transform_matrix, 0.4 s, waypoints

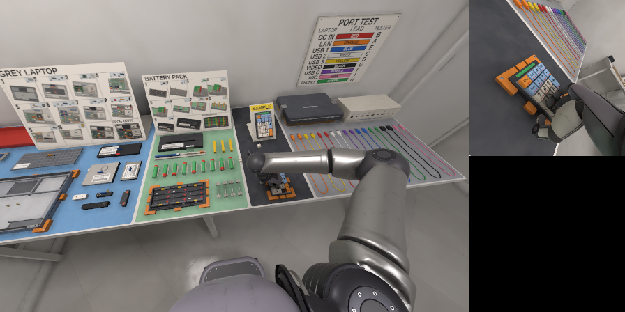R 412 -198 24, 2 14 -99, -4 -99 -14, 12, tips 14 21 90, 15 55 88, 6 36 62, -8 34 55. Base. Head -8 52. Camera 121 -12 621, 61 -9 -79, -14 -99 0
matrix: 0.999 -0.037 0.020 0.412 -0.040 -0.990 0.138 -0.198 0.014 -0.139 -0.990 0.024; gripper: 0.012; thumb: 0.014 0.021 0.090; index: 0.015 0.055 0.088; middle: 0.006 0.036 0.062; ring: -0.008 0.034 0.055
base: 0.000 0.000 0.000
head: -0.140 0.909

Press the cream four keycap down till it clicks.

matrix: 0.999 -0.039 0.006 0.413 -0.039 -0.995 0.087 -0.195 0.003 -0.087 -0.996 0.035; gripper: 0.017; thumb: 0.014 0.020 0.090; index: 0.013 0.063 0.096; ring: -0.008 0.034 0.054
